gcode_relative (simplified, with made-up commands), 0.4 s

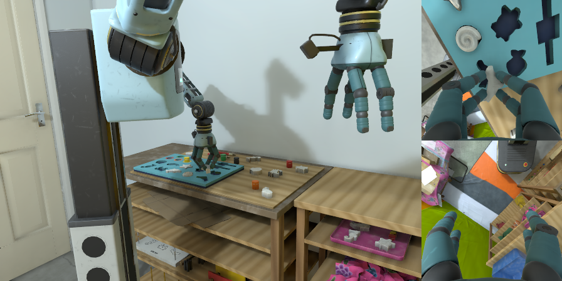R 412 -292 361, 0 0 -100, 0 100 0, 112, tips 19 -66 131, 19 66 131, -19 66 131, -19 -66 131. L 172 405 76, 1 0 -100, 87 48 0, 13, tips 19 14 130, 19 -15 131, -19 -15 130, -19 14 130. Base. Camera 153 -816 452, 3 97 -22, 100 -4 -4

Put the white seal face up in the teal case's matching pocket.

T2 G91 G1 X-10.4 Y-4.0 Z-18.4 A0.1 B-0.4 C5.8 S0.0
